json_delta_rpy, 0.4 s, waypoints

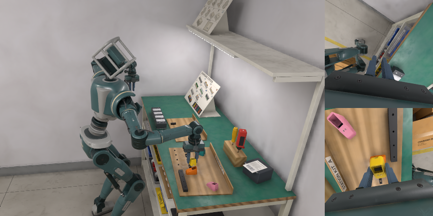R 285 -596 96, 0 -1 -100, -95 30 0, 34. L 318 329 181, 0 0 -100, 100 -3 0, 16. Base. Camera -507 -1593 997, 46 78 -42, 87 -48 5

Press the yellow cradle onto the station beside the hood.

{"right": {"position": {"x": 39.3, "y": 165.7, "z": 0.2}, "rotation": {"roll": 0.5, "pitch": 0.3, "yaw": 19.9}, "grip": 0.00}, "left": {"position": {"x": 0.1, "y": 0.2, "z": 0.0}}, "base": {"forward": 0.0, "left": 0.1, "turn_left": 0.0}}
